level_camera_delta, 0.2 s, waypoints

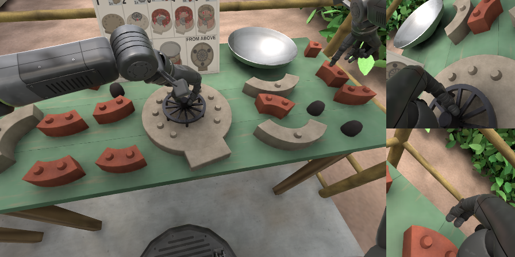R 546 365 561, 0 100 0, 93 0 36, 64, tips 15 7 124, 24 86 126, 6 86 125, -10 40 66, -22 39 60. L -1 374 347, 5 100 2, -72 5 -69, 7, tips -12 -32 118, 18 -49 122, 8 -59 125, -11 -43 56, -22 -42 51. Base. Head -11 46. Camera 1248, 3 82 57, 100 -3 0

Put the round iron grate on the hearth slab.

R500500500500500500501t500499500i500500500m501500500r500500500l500500500 L500500500500500500523t522511505i502477502m499489500r500502506l501502505 B500500500 E500500
